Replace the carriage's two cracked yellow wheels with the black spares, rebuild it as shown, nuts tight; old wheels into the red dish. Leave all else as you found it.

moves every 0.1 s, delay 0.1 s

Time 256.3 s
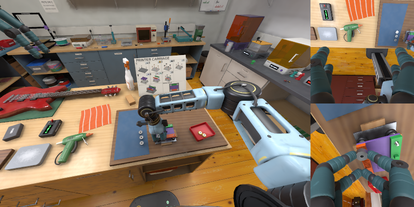C544 R510623314527596491531500595015t519484630i519515630m481505627r481493627e571557313 L409523319500600500598500519111t519566631i519434631m481434631r481566631e410499248 E490545

R495500493500574500500e517507496
R494500494500574500500
R493499496500574500500
R493499497500574500500
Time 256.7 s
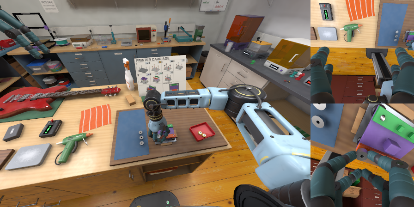C544 R508623311514596475587500550015t519484630i519515630m481505627r481493627e575559312 L409523319500600500598500519111t519566631i519434631m481434631r481566631e409500248 E490545

R493500500500574500500
R493499501500574501500
R493499503500574501500e528499489
R494500504500574501500
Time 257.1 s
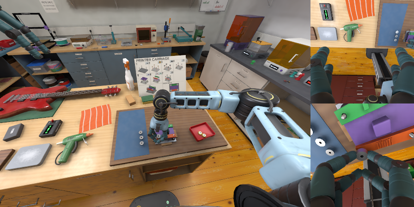C544 R505623311491596473595500469015t519484630i519515630m481505627r481493627e584561309 L409523319500600500598500519111t519566631i519434631m481434631r481566631e409500248 E490545

R495500506499574501500
R497499506499574501500
R499499507499575501500
R500499507500575501500
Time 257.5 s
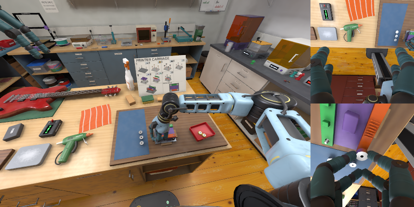C544 R503623314473596492530500405015t519484630i519515630m481505627r481493627e593560305 L409523319500600500598500519111t519566631i519434631m481434631r481566631e410500249 E490545

R502499507500574501500
R503500506500574501500e491502504
R505500506500574501500e486502507
R505499505501571501500
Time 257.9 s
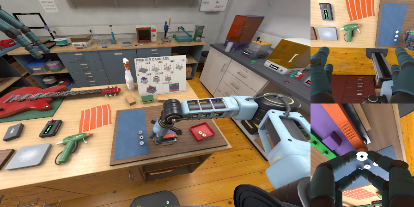C544 R503623317474596512458500409015t519484630i519515630m481505627r481493627e593561305 L409523319500600500598500519111t519566631i519434631m481434631r481566631e410500249 E490545

R504499503501552501500
R503499501
hold
R501499499500504500500
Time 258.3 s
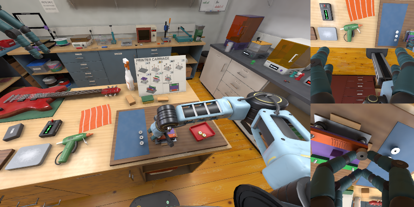C544 R504623319486596526413500451015t519484630i519515630m481505627r481493627e588562307 L409523319500600500598500519111t519566631i519434631m481434631r481566631e410500249 E490545

hold
hold
hold
R500499499500498500500t500506498i500490496m500495498r500505498
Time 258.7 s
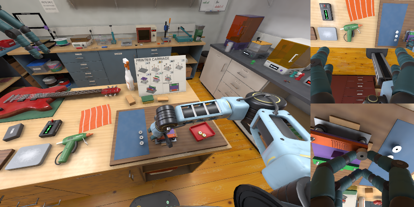C544 R504623319487596526411500455015t519484630i519515630m481505627r481493627e588562307 L409523319500600500598500519111t519566631i519434631m481434631r481566631e410500248 E490545

R500498499500492500500t500499500i500499500m500501500r500501500
R498497497500473500500t500498500i500502500m500502500r500498500
R496496496500452500500t500496500i500504500m500504500r500496500
R496496494500436500500t500496500i500504500m500504500r500495500
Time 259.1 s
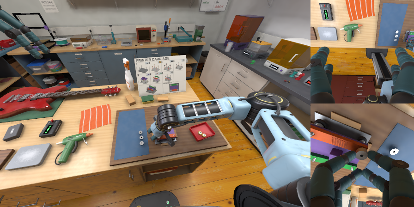C544 R504622318483596524420500440019t519482630i519517631m481507628r481492628e589562307 L409523319500600500598500519111t519566631i519434631m481434631r481566631e410500249 E490545

R497497493500429500500m500503500e513492494
R498498492500427500500t500500501i500503500m500508502r500493502e507493497
R499499492500426501500t500500501m500510502r500492502e501495500
R500500492500425501500i500502500m500510502r500492502
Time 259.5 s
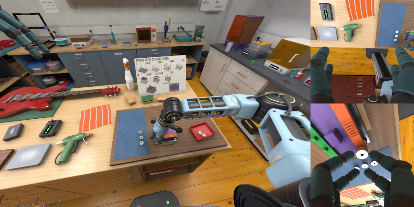C544 R502622316472596504486500401026t519479631i519521631m481513628r481486629e593559305 L409523319500600500598500519111t519566631i519434631m481434631r481566631e409500249 E490545

R502499492500425501500t500499500m500507502r500494502
R503499492500425501500
R505499492500426500500t500499500r500497501
R506499493500425500500
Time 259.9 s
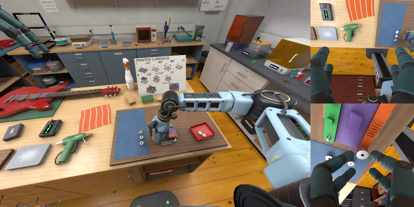C544 R503622313478596482565500424028t519478631i519522631m481521631r481479631e590559306 L409523319500600500598500519111t519566631i519434631m481434631r481566631e410500249 E490545

R507499495500425500500m500501500
R508499497499425500500
R509499498499425500500e470495510
R509499500500426500500
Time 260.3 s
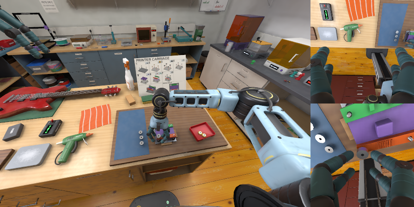C544 R507622311503596471600500509029t519478631i519522631m481522631r481477631e579559311 L409523319500600500598500519111t519566631i519434631m481434631r481566631e410499248 E490545

R508499502500426500500
R507500503500426499500
R507500505500426499500
R505499506500426499500
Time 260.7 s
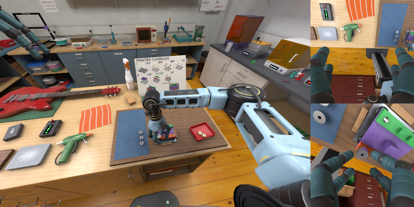C544 R509622313523596483560500580029t519478631i519522631m481522631r481477631e572557313 L409523319500600500598500519111t519566631i519434631m481434631r481566631e410500248 E490545

R504499507500425500500
R502499507500425500500
R500499507500425500500
R498499507500426499500e504487499
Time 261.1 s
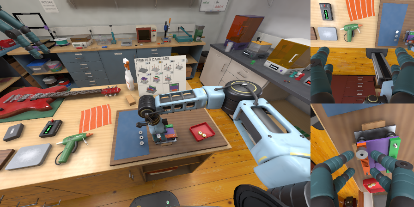C544 R510622316528596506479500598029t519478631i519522631m481522631r481477631e570555313 L409523319500600500598500519111t519566631i519434631m481434631r481566631e410500248 E490545

R497500507500426499500e509487499
R496501505500426499500e514488497
R495502504500430500500e519490496
R496502502500449500500
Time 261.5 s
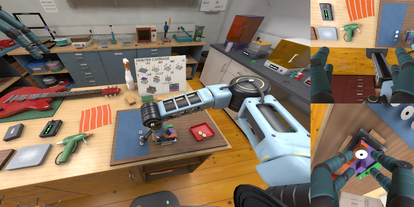C544 R508622319515596525414500550029t519478631i519522631m481522631r481477631e574550312 L409523319500600500598500519111t519566631i519434631m481434631r481566631e410500249 E490545

hold
hold
hold
R500500499500499500500
